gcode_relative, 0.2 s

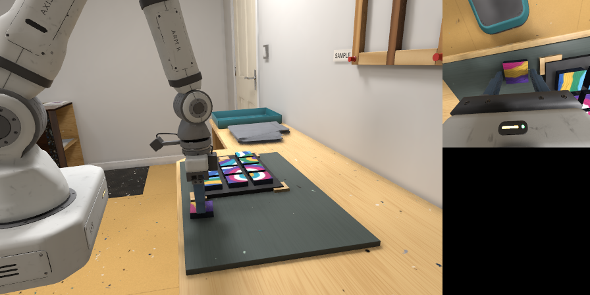R 391 59 843, 0 0 -100, 17 99 0, 60. Base. Camera 311 -566 1156, 21 94 -28, 97 -23 -6

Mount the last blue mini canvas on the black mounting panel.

G91 G1 X-0.1 Y0.1 Z-10.2
